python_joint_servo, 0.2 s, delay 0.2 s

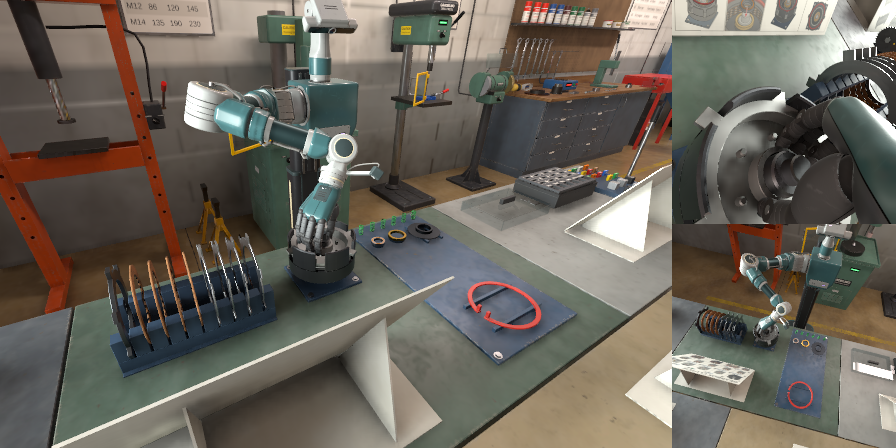R joints 107 50 -117 113 -117 93 -60, 526 -245 96, -3 -2 -100, 55 -84 0, 46, tips 15 16 124, 21 77 126, 4 77 126, -12 68 121, -28 83 110. Torso joints 695. Base. Camera 1120 -558 524, -75 44 -49, 50 87 2
arm.servo_j([1.859, 0.865, -2.042, 1.965, -2.050, 1.622, -1.049])
arm.gripper.move(0.046)
arm.move_thumb(0.015, 0.016, 0.124)
arm.move_index(0.021, 0.077, 0.126)
arm.move_middle(0.004, 0.077, 0.126)
arm.move_ring(-0.012, 0.068, 0.121)
arm.move_little(-0.028, 0.083, 0.110)
torso.move(0.695)
base.move(0.000, 0.000, 0.000)

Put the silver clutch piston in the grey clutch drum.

arm.servo_j([1.812, 0.858, -2.057, 1.956, -2.091, 1.592, -1.020])
arm.gripper.move(0.031)
arm.move_thumb(0.018, 0.062, 0.107)
arm.move_index(0.020, 0.049, 0.118)
arm.move_middle(0.005, 0.060, 0.120)
arm.move_ring(-0.012, 0.064, 0.120)
